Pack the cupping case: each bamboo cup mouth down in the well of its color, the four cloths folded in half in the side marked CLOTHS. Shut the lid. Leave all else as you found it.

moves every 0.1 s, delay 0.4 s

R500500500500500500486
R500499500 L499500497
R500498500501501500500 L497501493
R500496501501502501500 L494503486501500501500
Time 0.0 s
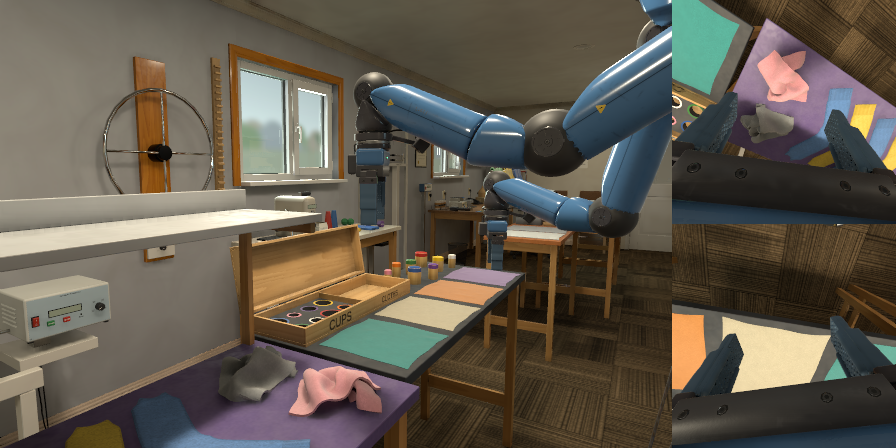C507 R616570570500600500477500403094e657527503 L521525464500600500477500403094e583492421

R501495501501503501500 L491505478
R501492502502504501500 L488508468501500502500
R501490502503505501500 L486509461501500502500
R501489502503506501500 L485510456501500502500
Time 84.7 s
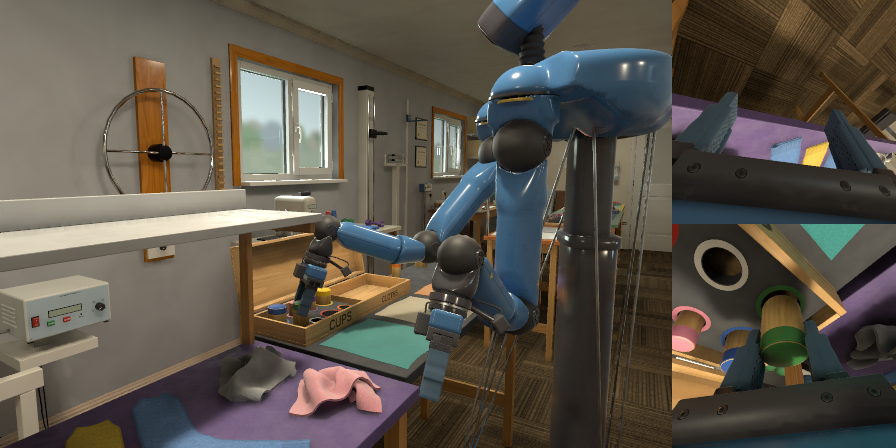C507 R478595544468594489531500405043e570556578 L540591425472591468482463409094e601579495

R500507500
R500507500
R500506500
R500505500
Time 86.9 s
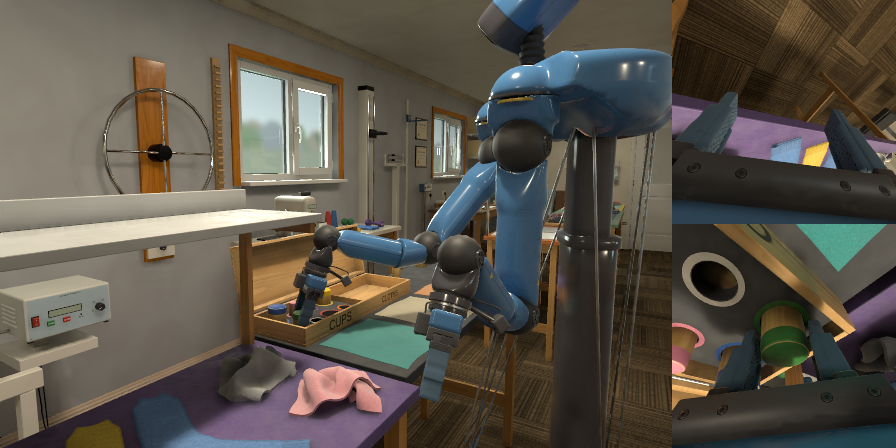C507 R478601544468594489531500405051e570557578 L540591425472591468482463409094e601579495

R502478502500500501500
R503479507499501502500
R508482518499504503500
R513486530499506503500
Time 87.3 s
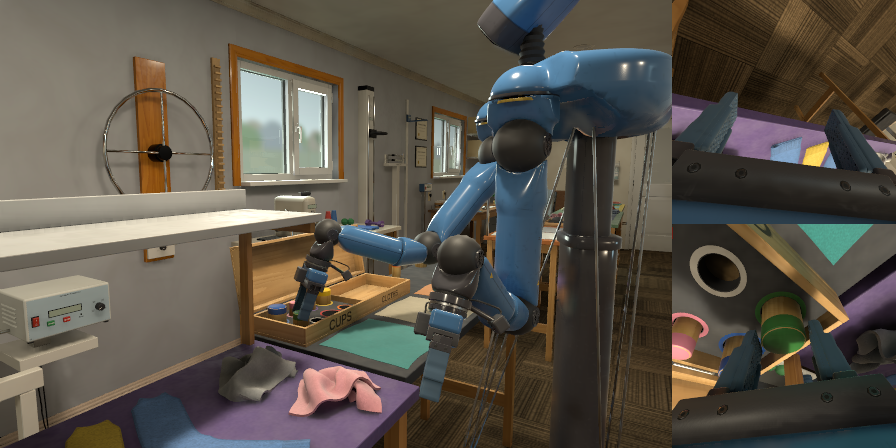C507 R478596544467594489531500405051e571557578 L540591425472591468482463409094e601579495

R517491539499507503500
R520494543500508502500
R521498545500508501500
R521500545500508501500
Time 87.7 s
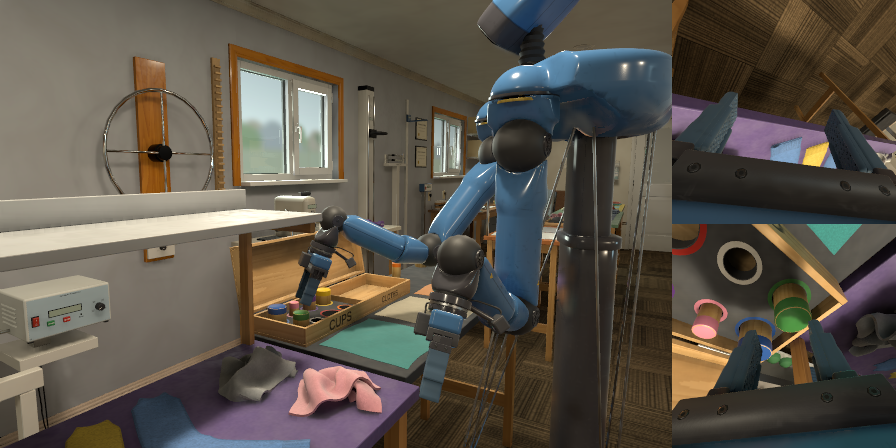C507 R481587551463592490526500404051e574561582 L540591425472591468482463409094e601579495

R521501545500509501500
R521501545500509501500
R521501546500508500500
R521500546501508500500
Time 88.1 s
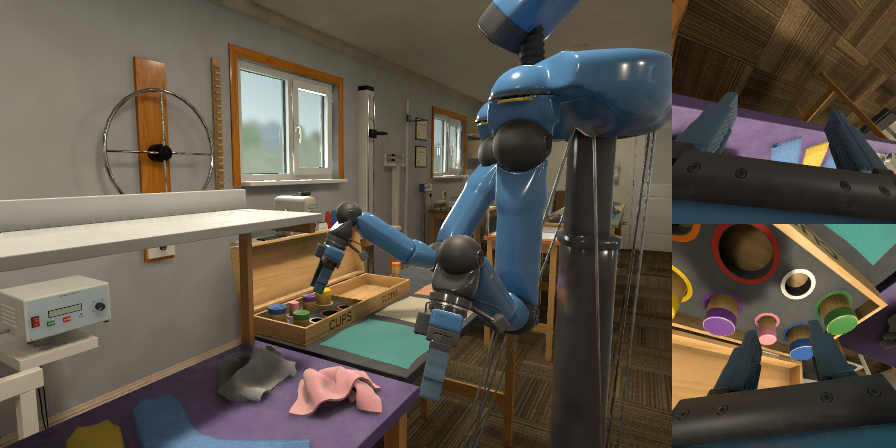C507 R489585568459591493516500401051e581567588 L540591425472591468482463409094e601579495

R522500545501508500500
R522500545500508500500
R523500545500509500500
R524500544501509500500
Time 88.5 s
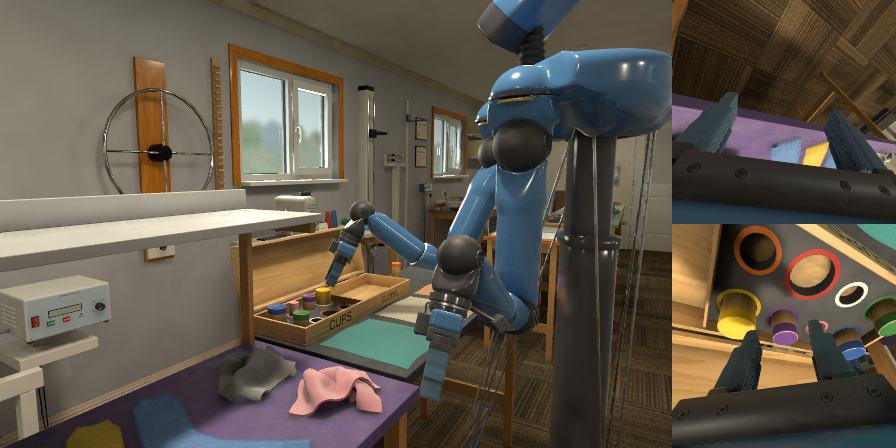C507 R498585588457590498504499400051e591572595 L540591425472591468482463409094e601579495

R525500543501509501500
R525500543500510501500
R526500543500511500500
R527500542501511500500
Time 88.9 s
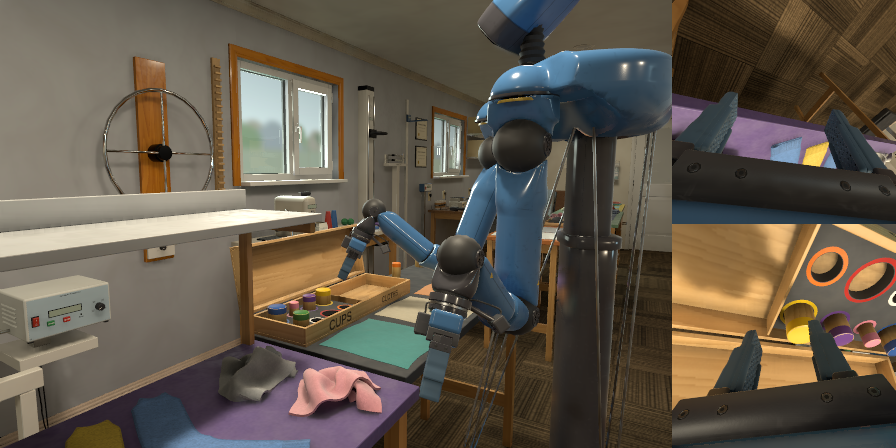C507 R508585608457590503491499400051e599575601 L540591425472591468482463409094e601579495

R528500542501511500500
R529500542501512500500
R529500542501512500500
R529500541501512500500
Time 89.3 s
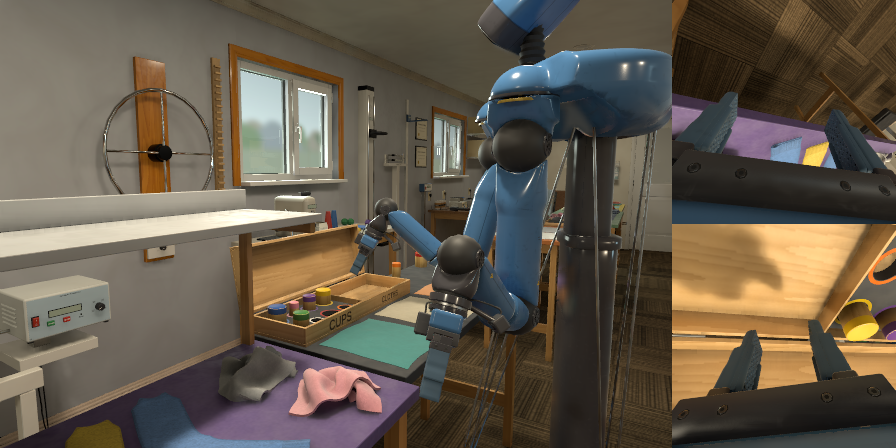C507 R520585627457590510476499403051e608577604 L540591425472591468482463409094e601579495

R529500541501513500500
R530500541500514500500
R530500540500514500500
R531500539501513500500
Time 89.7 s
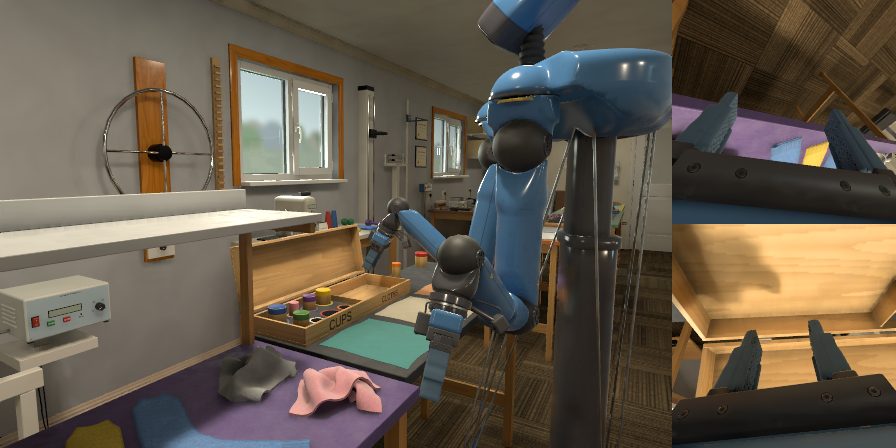C507 R532585645459589518459500409051e614578605 L540591425472591468482463409094e601579495

R534500538501514499500
R536500537500515499500
R537500535499515499500
R538500533499516499500
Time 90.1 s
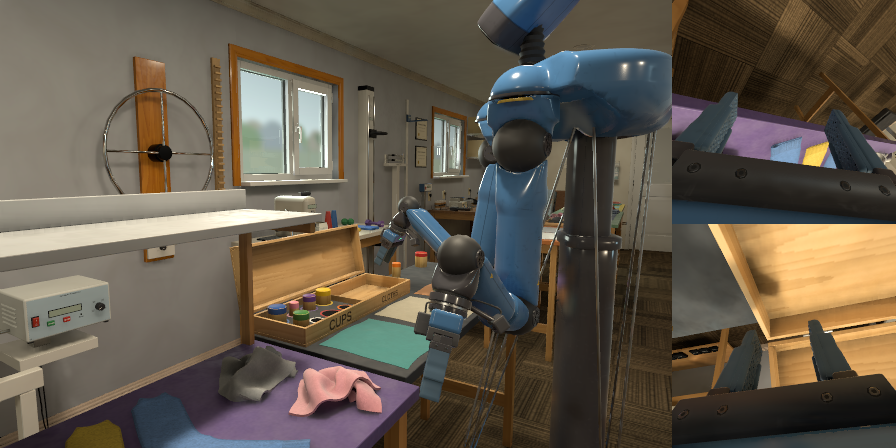C507 R545585663463589526442499419051e618579606 L540591425472591468482463409094e601579495

R539500532499516498500
R539500532499515498500
R539500533499514499500
R539500533499514499500
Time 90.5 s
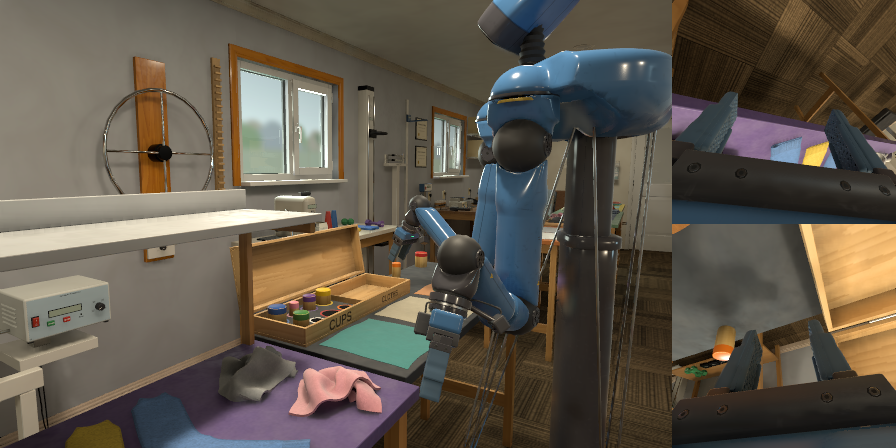C507 R562585678470590532426499433051e619579608 L540591425472591468482463409094e601579495

R537499535500513499500
R534500536500512499500
R532500538499511499500
R531500540499510499500
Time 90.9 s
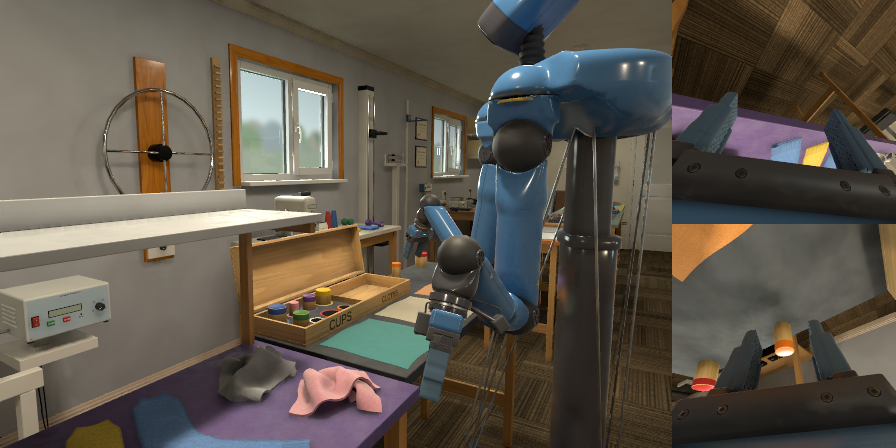C507 R579585692479591536413499451051e620578612 L540591425472591468482463409094e601579495

R530500541500508499500
R529500540501507500500
R528500540501507500500
R528500541500507499500
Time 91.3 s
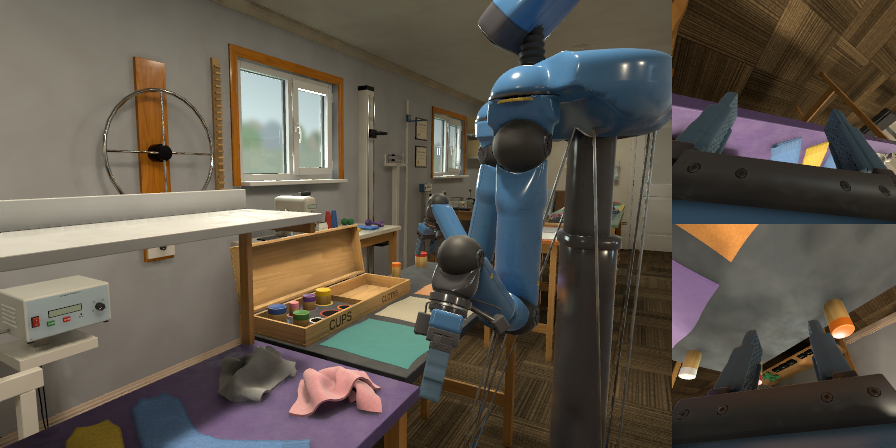C507 R594585709486592538405499467051e620577621 L540591425472591468482463409094e601579495

R528500541500506499500
R528501541500506500500
R528502541500506500500
R528502541501506500500
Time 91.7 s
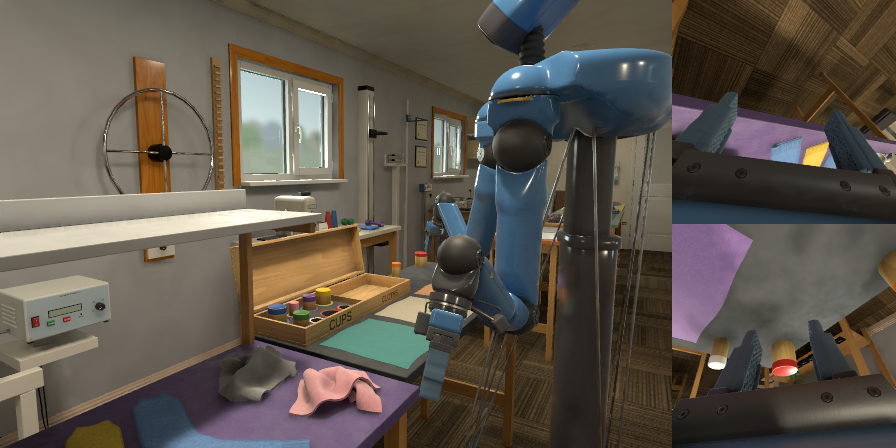C507 R607586726491592539402500478051e621573633 L540591425472591468482463409094e601579495

R528502540501507500500
R527503538500507499500
R524505532499506499500
R520508525499506500500
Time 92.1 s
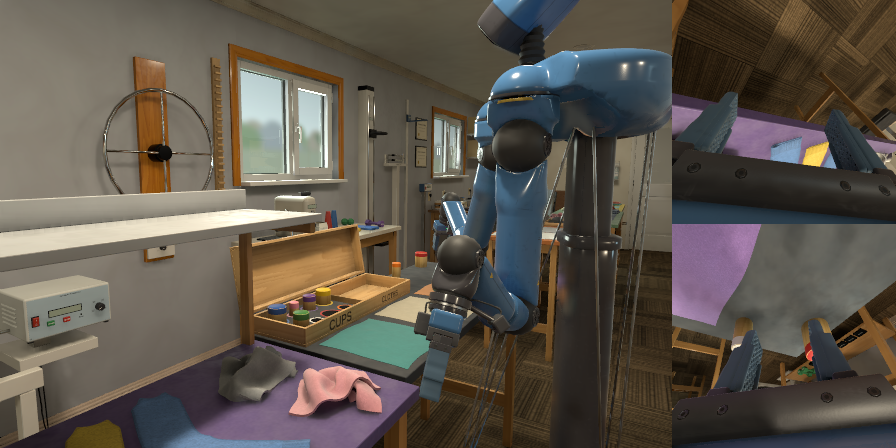C507 R621587746495592539401499488051e625564650 L540591425472591468482463409094e601579495

R515513517498506500500
R511518511497504500500
R506519506497503500500
R503519503
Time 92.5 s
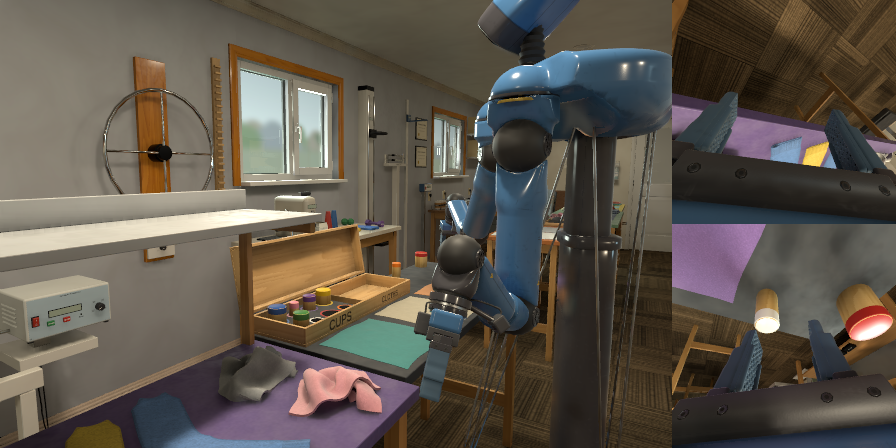C507 R632589760499593538400500498051e629556661 L540591425472591468482463409094e601579495

R500517501
R500515500
R500513500
R500510500
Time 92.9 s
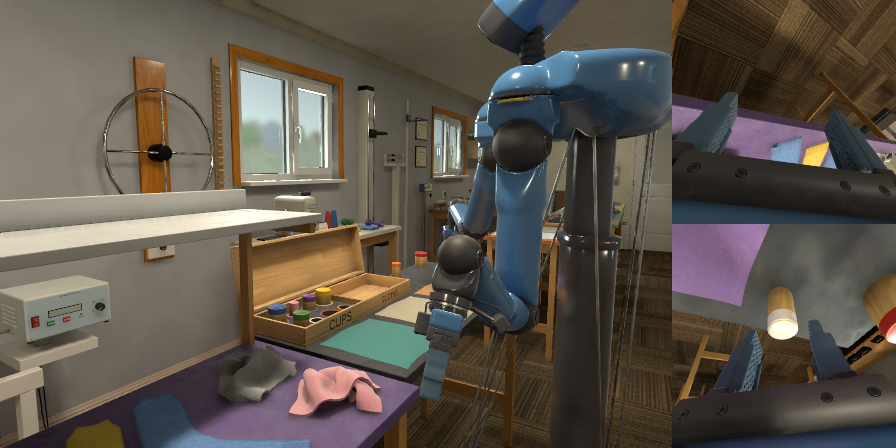C507 R635596763501594534400500503051e630553664 L540591425472591468482463409094e601579495

R500505500
R500501500
hold
hold
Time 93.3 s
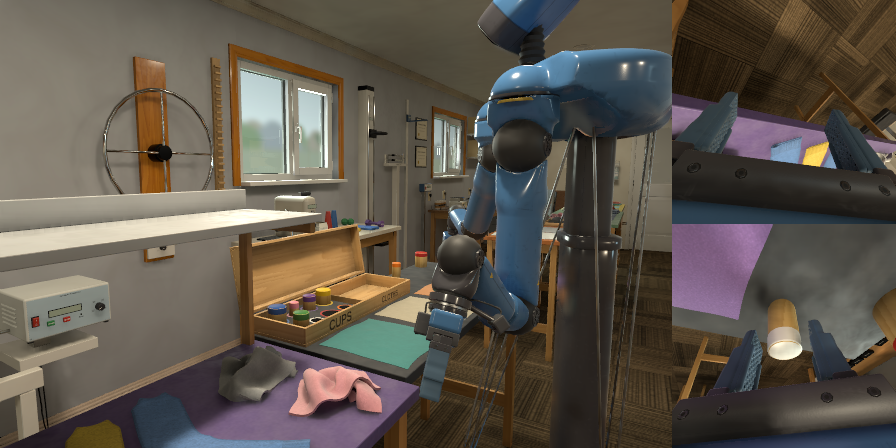C507 R635603764501594534400500503051e630553664 L540591425472591468482463409094e601579495

R500500499500500500492
hold
R500499500
hold
R500499500500500500492
R500500500
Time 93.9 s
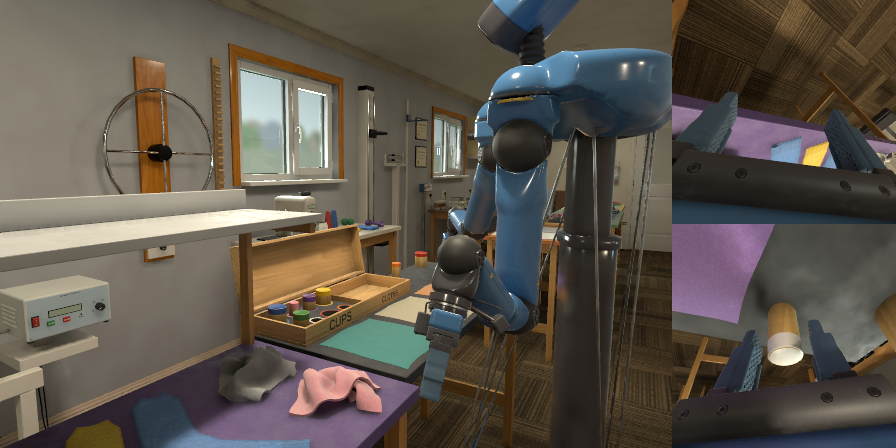C507 R635604763501594534400500503051e630553664 L540591425472591468482463409094e601579495

R500500500500500500492
hold
R500500500500500500492
hold
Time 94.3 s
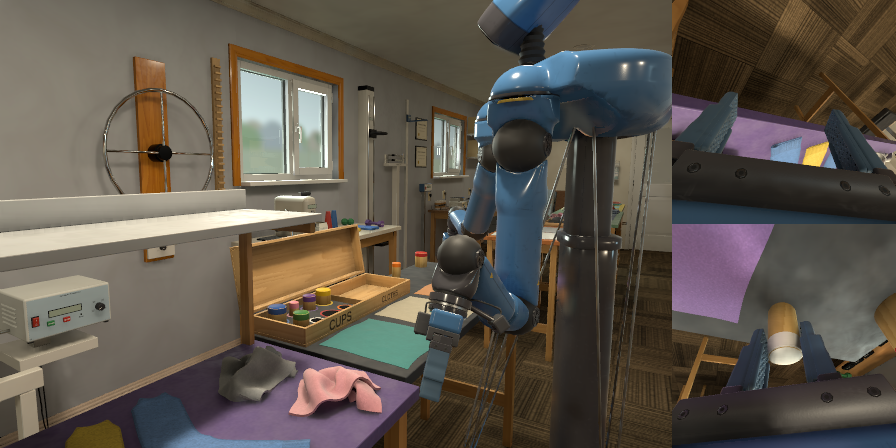C507 R635604763501594534400500503035e630553664 L540591425472591468482463409094e601579495

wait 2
R500495500
R500489500
R500483500
R500478500501500500500
R500475500
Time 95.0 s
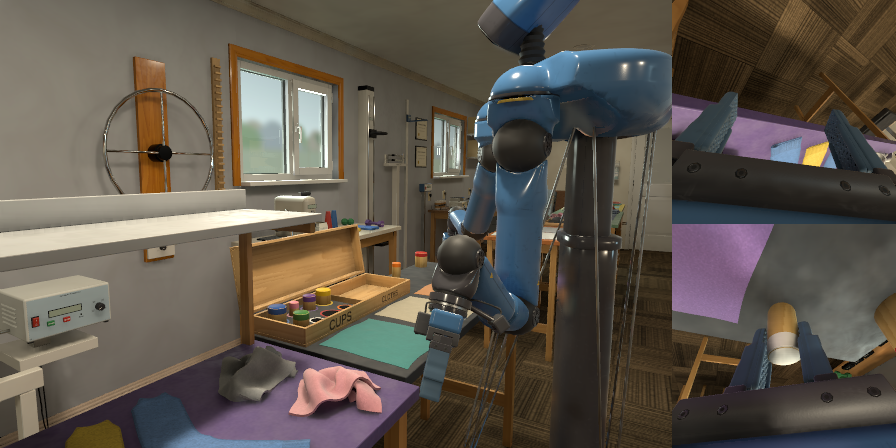C507 R635604763501594534400500503031e630553664 L540591425472591468482463409094e601579495

R498474499502499500500
R492471496503497500500
R484472491503495500500
R474481482503493500500
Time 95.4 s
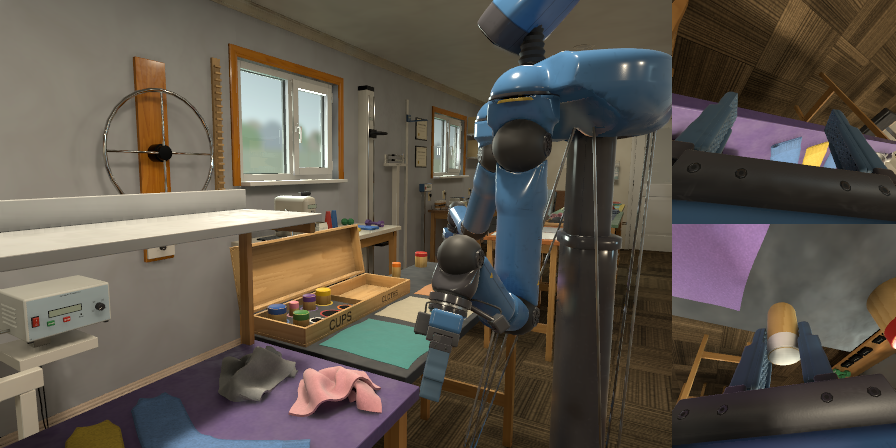C507 R635596763501594535400500503031e630553664 L540591425472591468482463409094e601579495

R467491472503491500500
R466496466502490500500
R467497464501490500500
R468499464500490500500
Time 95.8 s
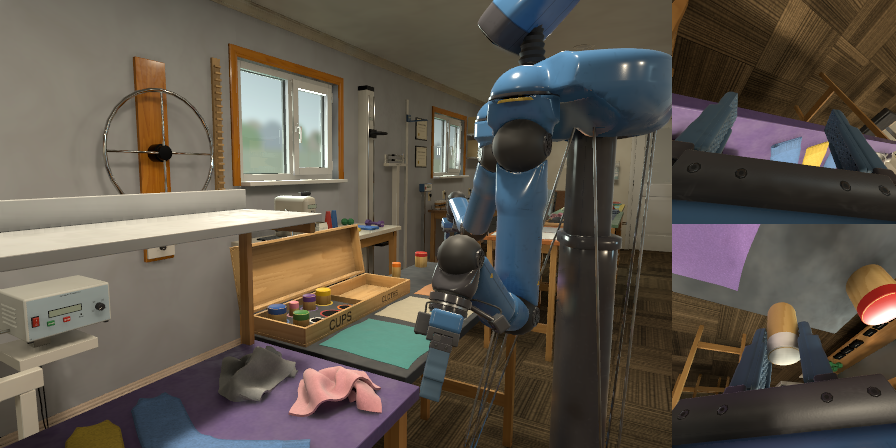C507 R632585762499592539400500499031e629554663 L540591425472591468482463409094e601579495

R468499464500490500500
R468500464500490501500
R468500463500490501500
R468500462500490500500
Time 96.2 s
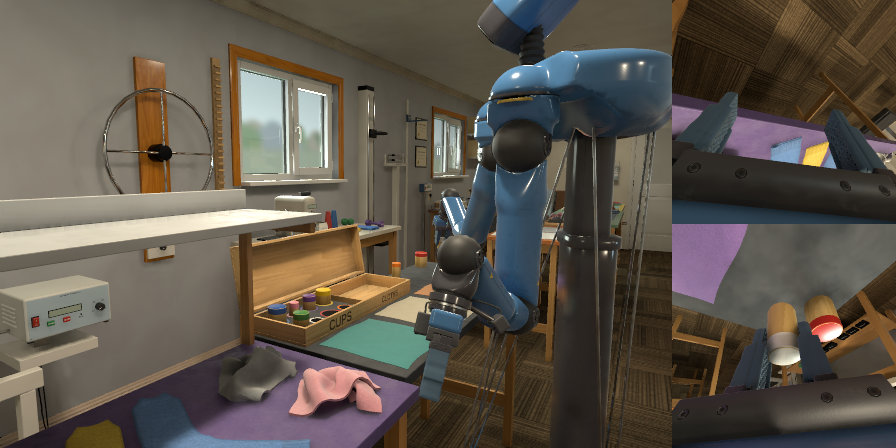C507 R616581746493591542401501483031e623565649 L540591425472591468482463409094e601579495

R469500463500490500500
R469500463500490501500
R469500462500490501500
R469501462500489501500
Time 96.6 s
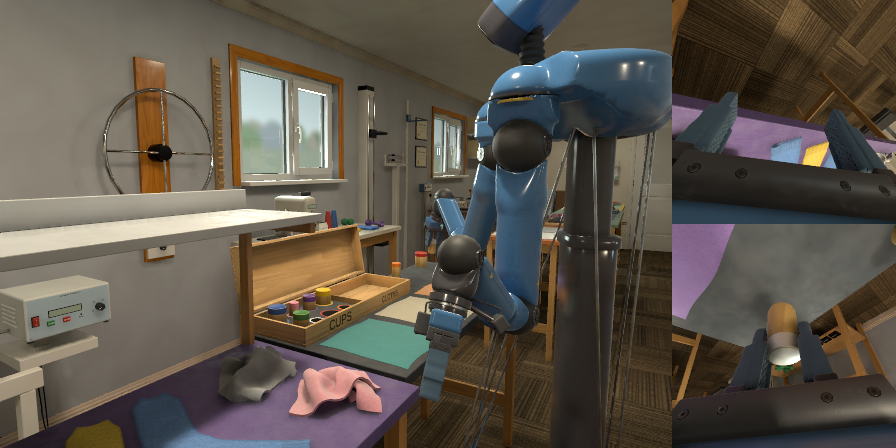C507 R604581732487590541405500470031e620570640 L540591425472591468482463409094e601579495

R469501463501489501500
R468501463501490501500
R468500463501490501500
R469500463500490501500
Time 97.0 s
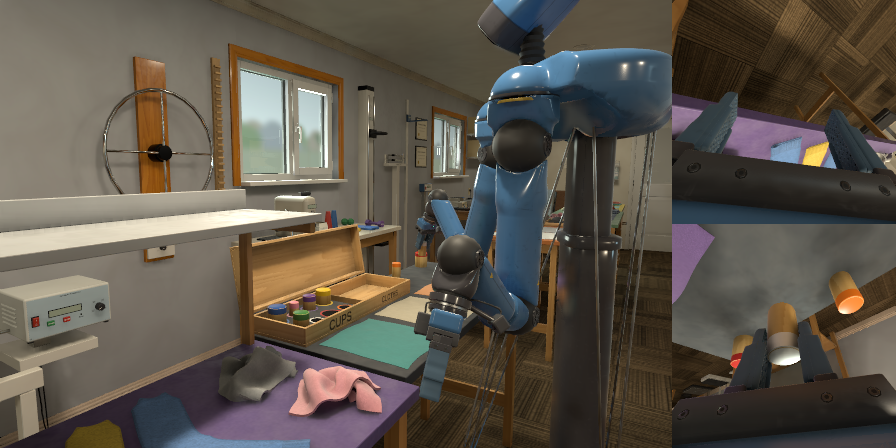C507 R588581713480590539411500455031e618575627 L540591425472591468482463409094e601579495

R469500463500489501500
R469501463501489501500
R470501462501490501500
R470500462500490501500
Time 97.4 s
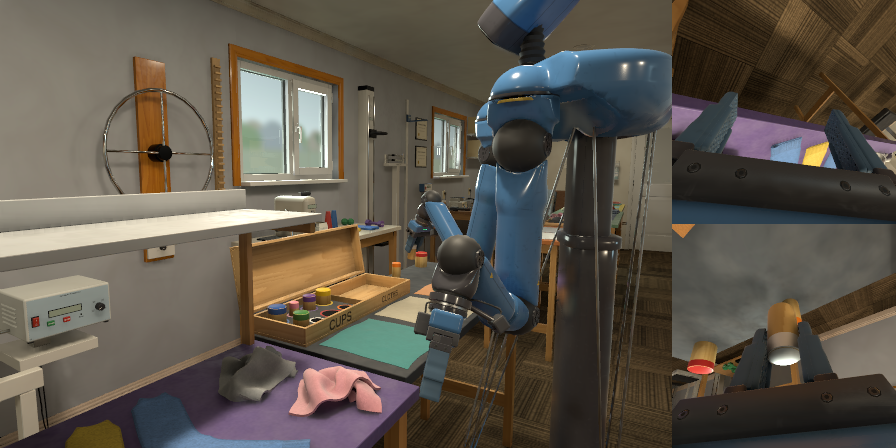C507 R576581699474589538418500443031e618577619 L540591425472591468482463409094e601579495

R470500462500489501500
R470501462500488501500
R470500461500488501500
R472500461500489501500
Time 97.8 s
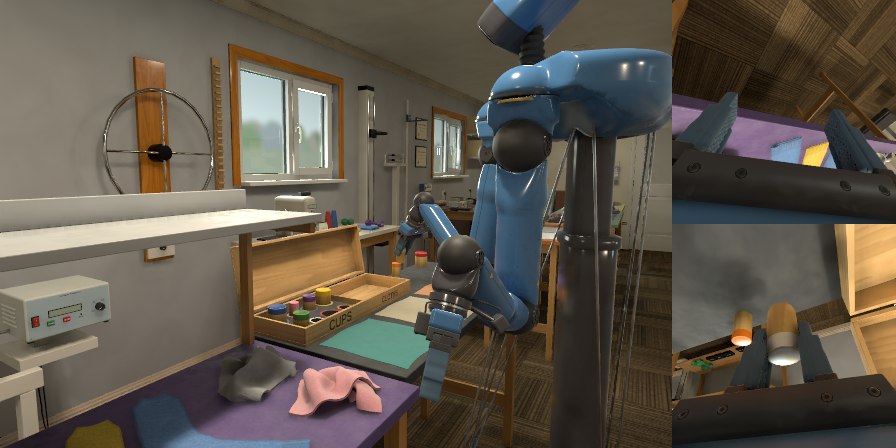C507 R563581682468588534428501431031e618578611 L540591425472591468482463409094e601579495

R473500460500488501500
R473500458499487500500
R474500458499487500500
R475500458499486500500
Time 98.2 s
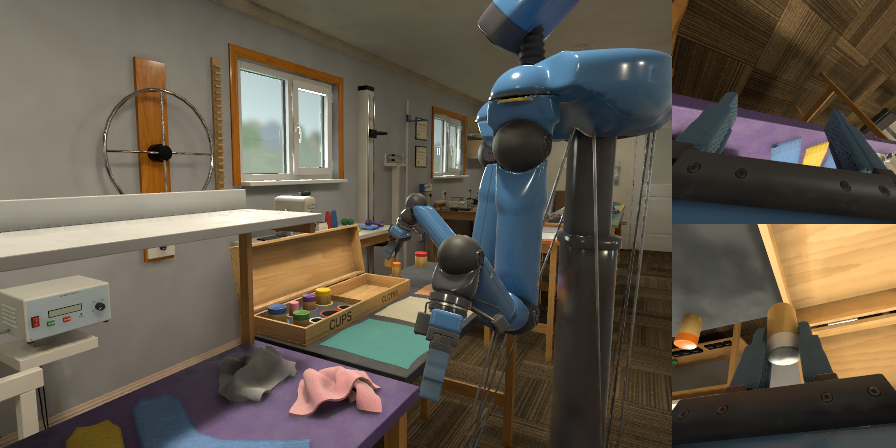C507 R550581665462588529441501420031e619579606 L540591425472591468482463409094e601579495

R476500458499486499500
R476500458499486499500
R476500457499487499500
R476500457499488499500
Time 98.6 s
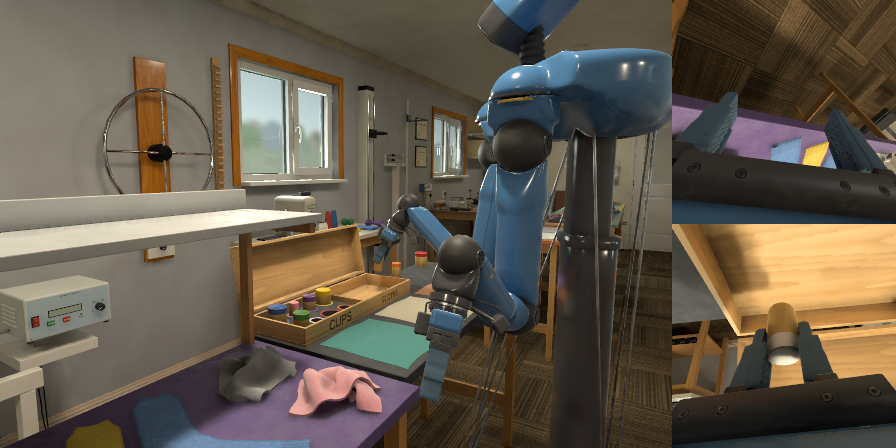C507 R538581647457588522456501410031e619579604 L540591425472591468482463409094e601579495

R476500458499489498500
R475500458499489498500
R475500458499490499500
R476500459499491499500
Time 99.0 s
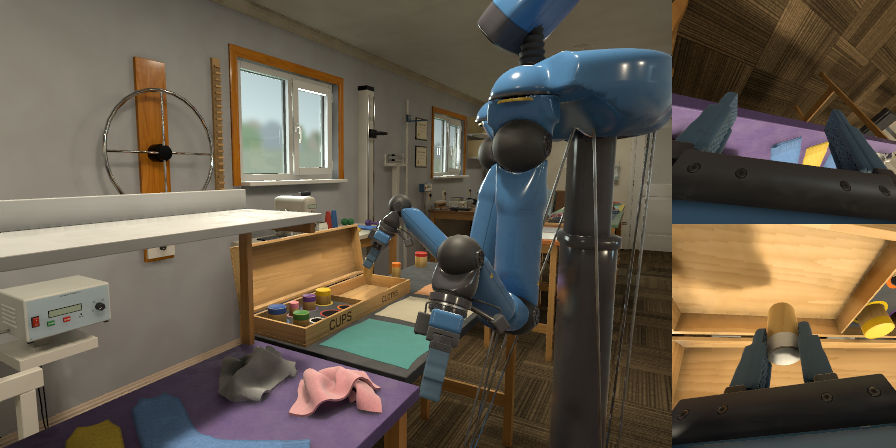C507 R528581628455589512476501403031e615579603 L540591425472591468482463409094e601579495

R476500459499492499500
R476500458500492499500
R476500458500492499500
R476501459499492498500
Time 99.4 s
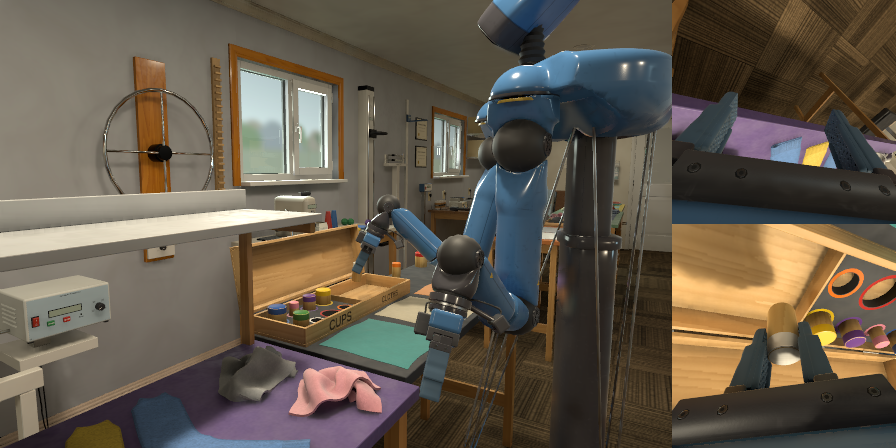C507 R517582610456590504491500400031e606577602 L540591425472591468482463409094e601579495

R476501459499492498500
R476501459500492498500
R477502460500493498500
R480502464500494498500
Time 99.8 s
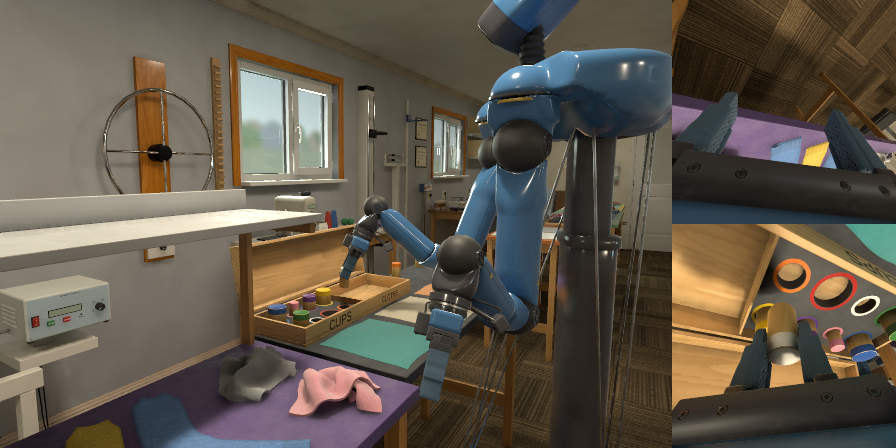C507 R507582591458591499503501400031e597574597 L540591425472591468482463409094e601579495

R483502469500494498500
R486506474500495498500
R488510479500496498500
R492514485500496498500
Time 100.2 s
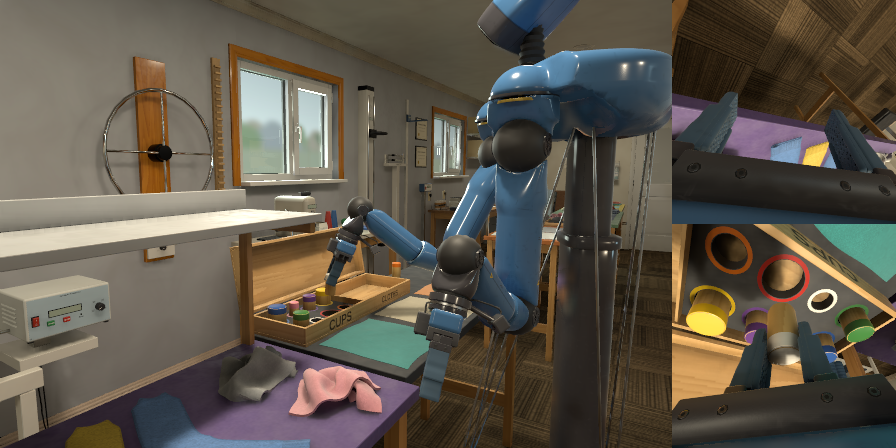C507 R496583573462592494515500401031e586570591 L540591425472591468482463409094e601579495

R495515490
R498515495500499500500
R499513499
R500512501
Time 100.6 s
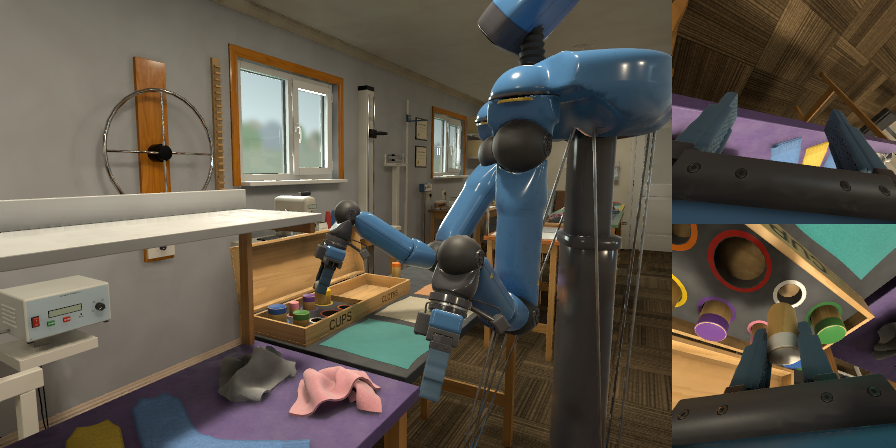C507 R490586561466594492522500403031e579565586 L540591425472591468482463409094e601579495

R500509501
R501505500
hold
hold
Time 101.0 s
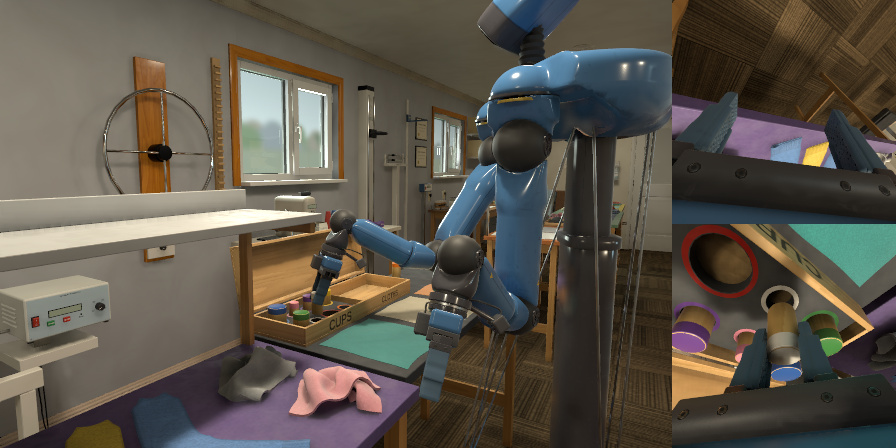C507 R488592559467594491525500403031e579565586 L540591425472591468482463409094e601579495

hold
R499500500
R499502500
R499503500
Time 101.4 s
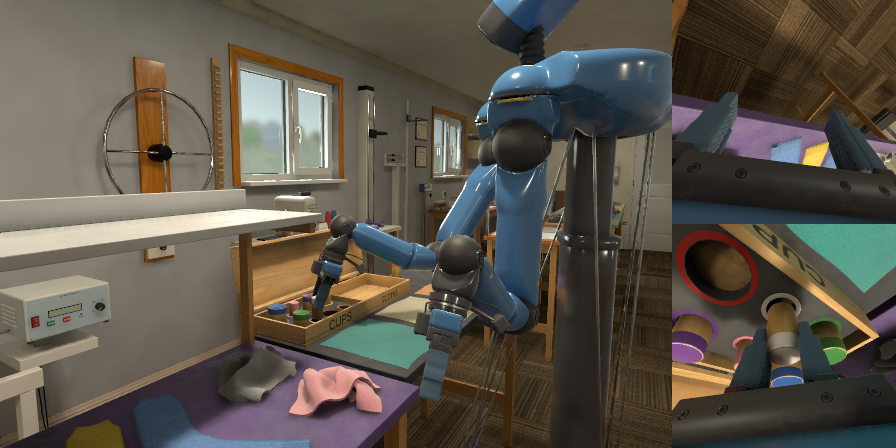C507 R488595559467594491525500403031e580566586 L540591425472591468482463409094e601579495

R500503500
R500504500
R500506500
R500507500
R501507500
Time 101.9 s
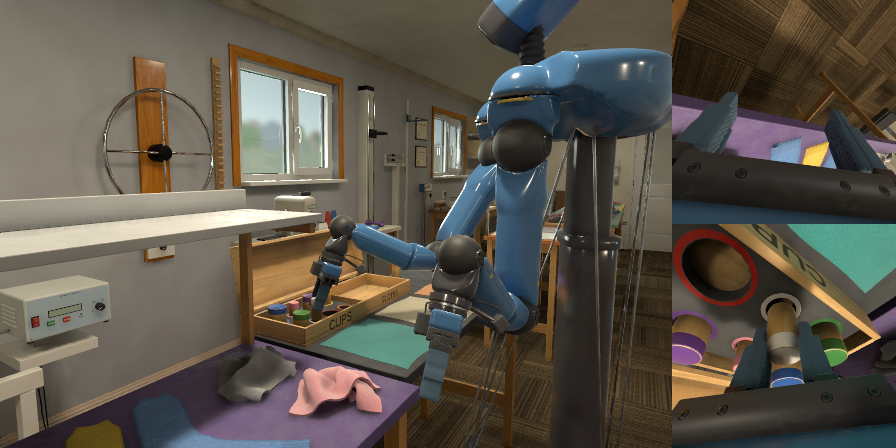C507 R488596559467594491525500403031e580566586 L540591425472591468482463409094e601579495

R501507500
R500506500
R500505500
R500503500
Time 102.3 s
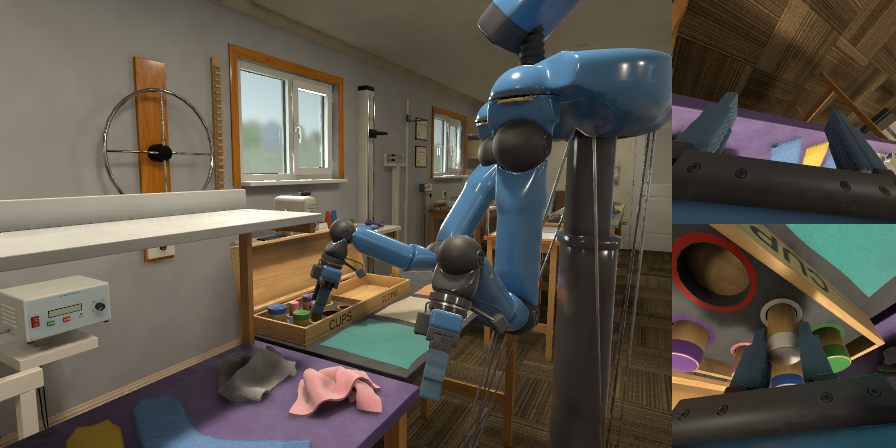C507 R488599559467594491525500403031e581566586 L540591425472591468482463409094e601579495

hold
hold
hold
R501500500500500500513
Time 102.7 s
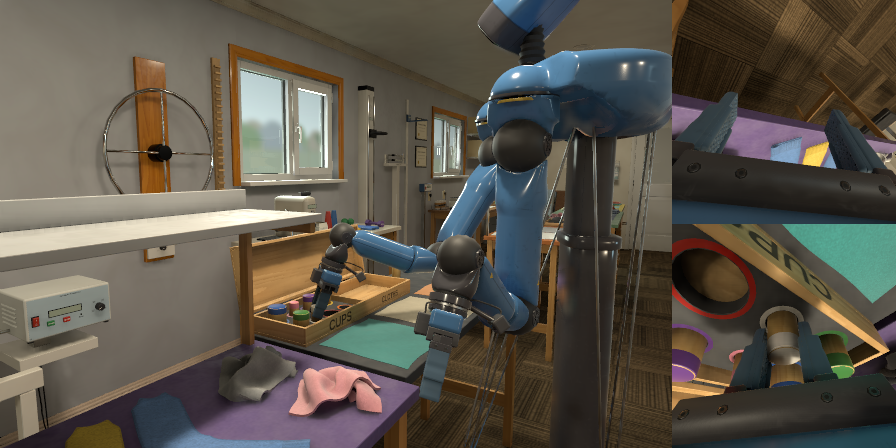C507 R488602559467594491525500403031e581566586 L540591425472591468482463409094e601579495

hold
R500500500
hold
hold
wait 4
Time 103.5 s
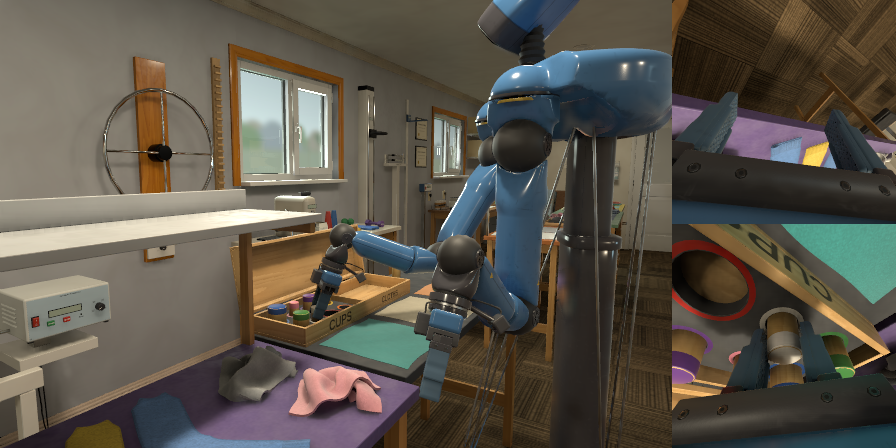C507 R488602559467594491525500403042e581567586 L540591425472591468482463409094e601579495

hold
R500498500
R501495500
R501490500
R501485500
R501482500500500501500
R501482501
